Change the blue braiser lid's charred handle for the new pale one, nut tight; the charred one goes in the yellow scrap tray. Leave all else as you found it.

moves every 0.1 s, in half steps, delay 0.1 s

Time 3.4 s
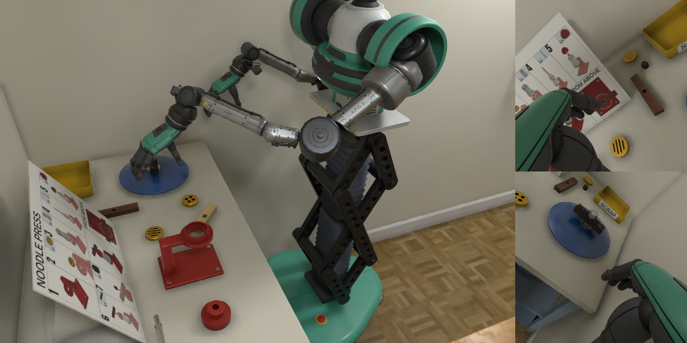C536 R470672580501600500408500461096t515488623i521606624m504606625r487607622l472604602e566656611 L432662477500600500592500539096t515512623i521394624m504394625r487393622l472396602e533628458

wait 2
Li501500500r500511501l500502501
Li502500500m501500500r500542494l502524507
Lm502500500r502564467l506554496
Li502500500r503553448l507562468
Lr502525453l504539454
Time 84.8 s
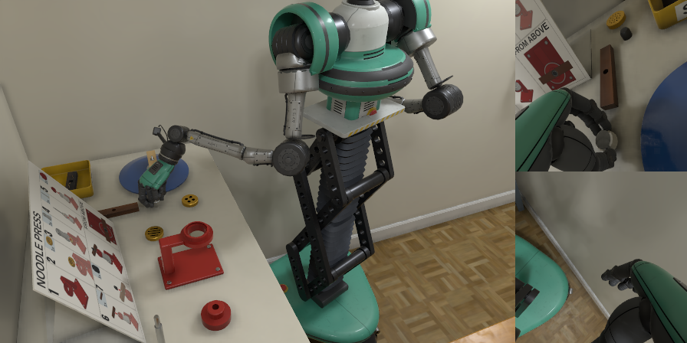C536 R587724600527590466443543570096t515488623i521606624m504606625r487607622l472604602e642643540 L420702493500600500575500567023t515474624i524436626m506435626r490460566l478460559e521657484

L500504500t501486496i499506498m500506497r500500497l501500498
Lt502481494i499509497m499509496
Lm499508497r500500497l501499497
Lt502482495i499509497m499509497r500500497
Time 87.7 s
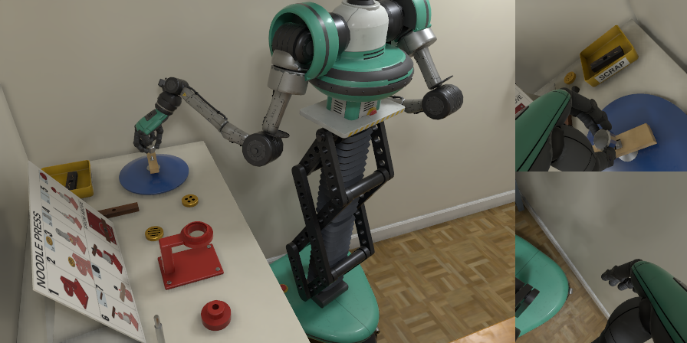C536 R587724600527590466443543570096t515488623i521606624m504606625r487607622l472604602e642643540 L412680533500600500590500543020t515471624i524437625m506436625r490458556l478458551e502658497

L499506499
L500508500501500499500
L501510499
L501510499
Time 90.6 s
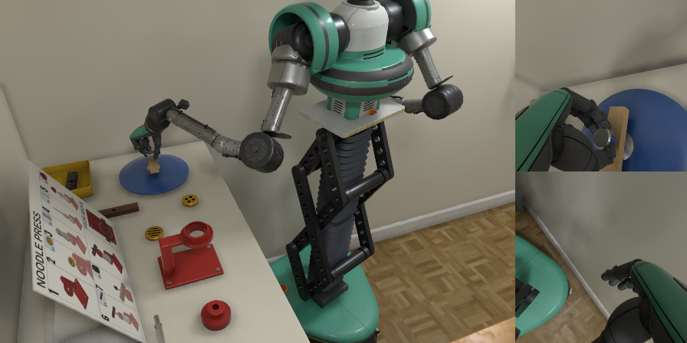C536 R587724600527590466443543570096t515488623i521606624m504606625r487607622l472604602e642643540 L412686532500600499566499425019t515470624i524437625m506436625r489457556l478458551e497642467

L501504496503608500500
L501504496503608500500
L501502496501610499500
L500502497500610500500
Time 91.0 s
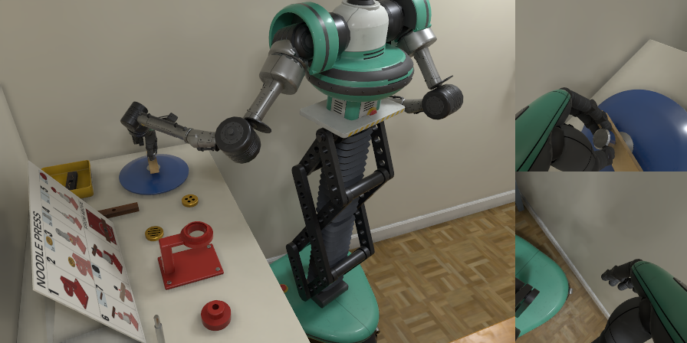C536 R587724600527590466443543570096t515488623i521606624m504606625r487607622l472604602e642643540 L412686532500600500504500400018t514470623i524437625m506436625r489457556l478458551e485635468

L500502497500610500500
L500502497500610500500
L499502499500610500500t504475491i497513496
L499502499500608500500
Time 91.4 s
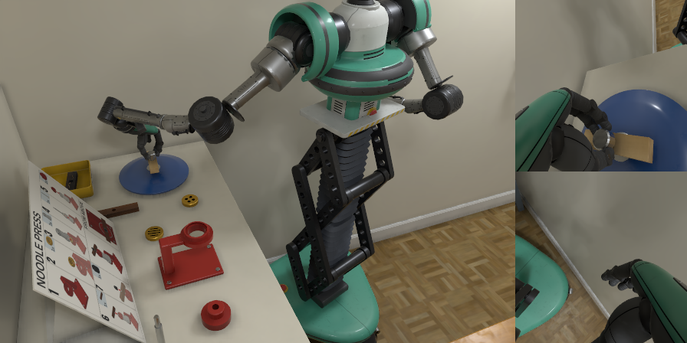C536 R587724600527590466443543570096t515488623i521606624m504606625r487607622l472604602e642643540 L412686532499600500432500427019t514470624i524438625m506436625r489457556l478458551e468628480

L499500499499608499500
L499500501499610499500
L499500501497610500500
L499500501499598501500
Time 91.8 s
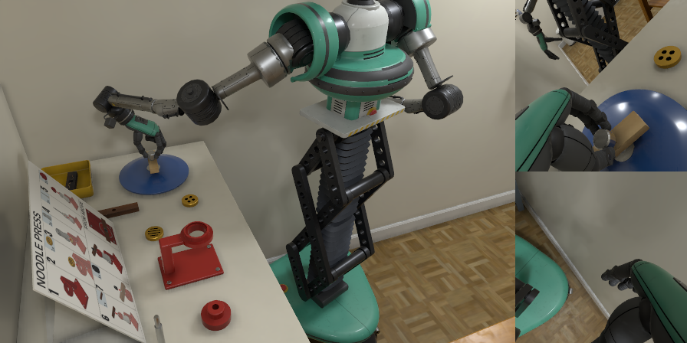C536 R587724600527590466443543570096t515488623i521606624m504606625r487607622l472604602e642643540 L412687532500600501400500496019t515471624i523437625m506436625r489457556l478458551e459624498

L500502500500560500500
L499502499500522500500
hold
hold
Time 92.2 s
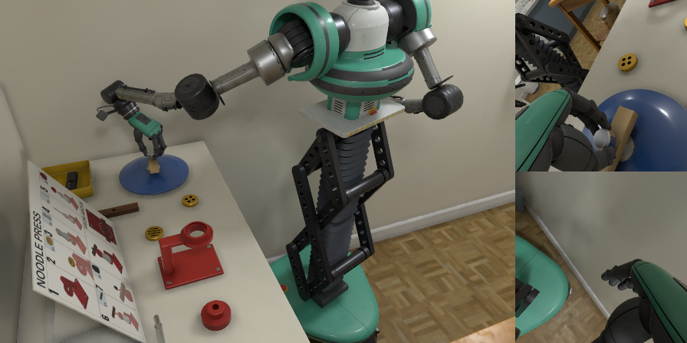C536 R587724600527590466443543570096t515488623i521606624m504606625r487607622l472604602e642643540 L412687532500600500405500532019t515471624i523437625m506436625r489457556l478458551e457622502

Lt502482494i499510496m500510496
L500502500499498499500t500495499i500503499m500503499
L500502500499494499500t500501500i500499500m500499500
L499502499500480500500t500501500i499498500
L499502499500462500500t500501500i499498500m500498500
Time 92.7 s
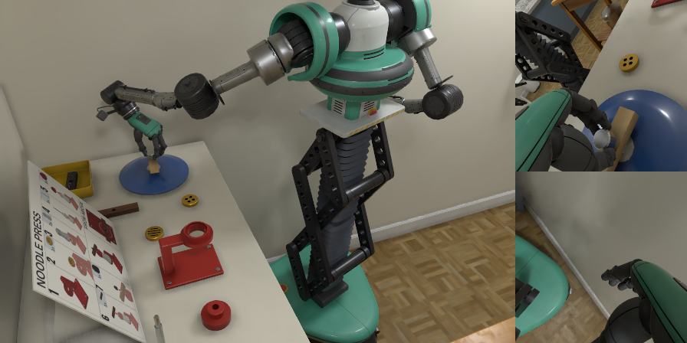C536 R587724600527590466443543570096t515488623i521606624m504606625r487607622l472604602e642643540 L412687532500600500404500526023t515473624i524435625m506434625r489457556l478458551e457622502

L501500499500432500500t500502500i500498500m500498500
L501500499500408500500t500506500i500493500m500494500r500501502l500501501
L501500496500396500500t501507500r500503503l500502504
L503500497500394500500t500504500r500502506l501502506
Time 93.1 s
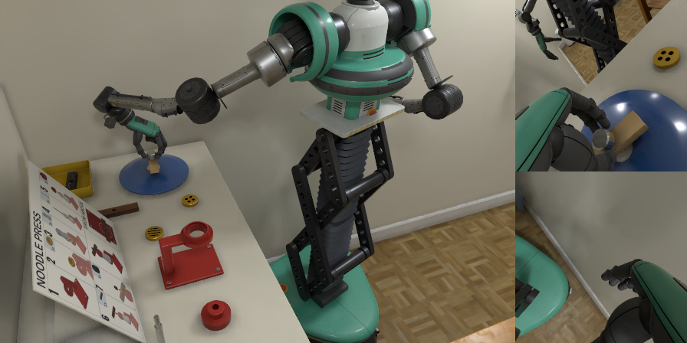C536 R587724600527590466443543570096t515488623i521606624m504606625r487607622l472604602e642643540 L412687532500600499403500477030t515476624i523431625m506431625r490458557l478458551e458623498

L501496499500392500500m501499500r500501505l501501503
L501496499500392500500l501500502
L501496499501392501500r500500502l500500502
L501498499501394501500r500500502
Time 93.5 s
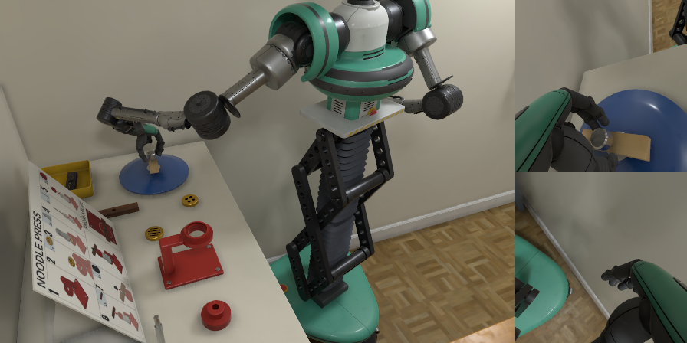C536 R587724600527590466443543570096t515488623i521606624m504606625r487607622l472604602e642643540 L412687531501600499446499416036t515479624i523428625m506428625r490459562l478460556e466624479

L501496499500394500500r500500502
L501496499500394500500r500500502l501500502
L500496500501394501500r500500502
L501498501500398503500
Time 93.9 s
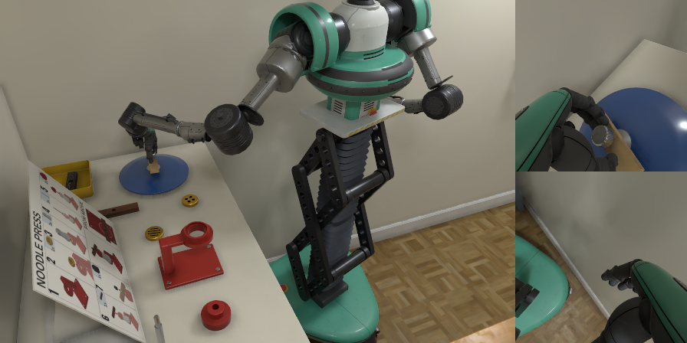C536 R587724600527590466443543570096t515488623i521606624m504606625r487607622l472604602e642643540 L412687531501600499519499402036t515479624i523428625m507428625r490460565l478460558e480624463

L503498503499402501500l500501501
L502498504500404500500
L500498506500402500500
L500498506499400501500
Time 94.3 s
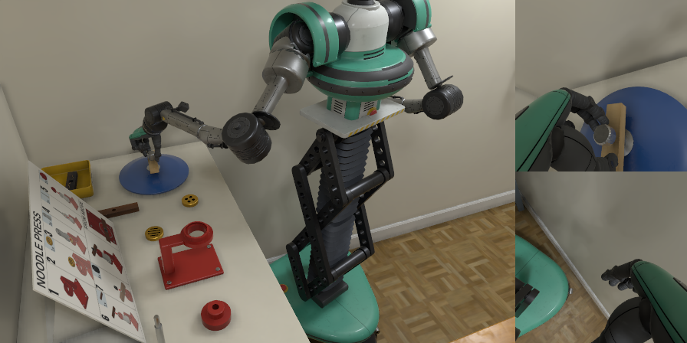C536 R587724600527590466443543570096t515488623i521606624m504606625r487607622l472604602e642643540 L413686532501600500578500438036t515479624i523427625m507428625r490460566l478461560e491627458

L500498506499396501500
L500498506497394500500
L497498506497394500500
L497498506497404500500
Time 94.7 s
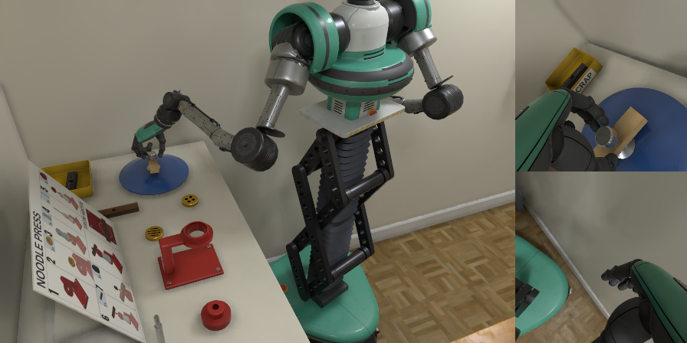C536 R587724600527590467443543570096t515488623i521606624m504606625r487607622l472604602e642643540 L412686532500600501600500508036t515479624i523427625m507428625r490460566l478461560e495642468

L502500504499440499500
L503500503
hold
hold
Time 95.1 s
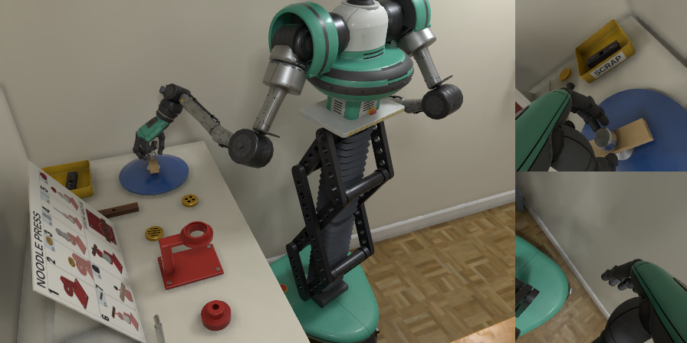C536 R587724600527590466443543570096t515488623i521606624m504606625r487607622l472604602e642643540 L412686532500600501590500543036t515479624i523427625m507428625r490460566l478461560e493649480

Lt500498500i500503500m500503500
Lt500492500i500509500m500509500
L499500501499502499500t500489500i500511500m500511500
Lt500490500i500505500m500505500
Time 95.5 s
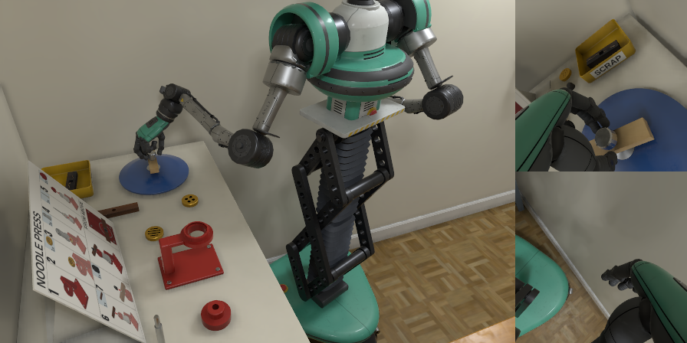C536 R587724600527590466443543570096t515488623i521606624m504606625r487607622l472604602e642643540 L412686532500600500591500542027t515475624i523432626m507433626r490460566l478461560e493649480

L500500503499506499500t501500500i500501499m500501499
L503500503500518500500t502490497i499505498m499505497r500500498l501499498
L501500501500538500500t503480492i498511496m499511494r500500497
L501500499501566501500t502476491i498513496m499513494l501499497
